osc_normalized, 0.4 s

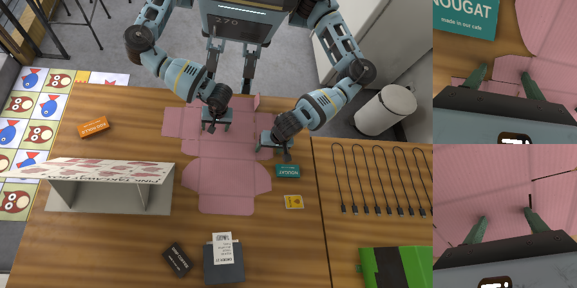R 510 -25 15, 1 0 -100, 12 -99 0, 80. L 569 196 14, 0 -5 -100, 11 -99 5, 75. Base. Camera 984 -17 889, -42 1 -91, -15 99 8

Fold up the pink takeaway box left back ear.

[0.000, 0.000, 0.000, 0.000, 0.000, 0.000, -0.45, 0.010, -0.088, 0.015, 0.000, 0.000, 0.000, -0.36, 0.000, 0.000, 0.000]
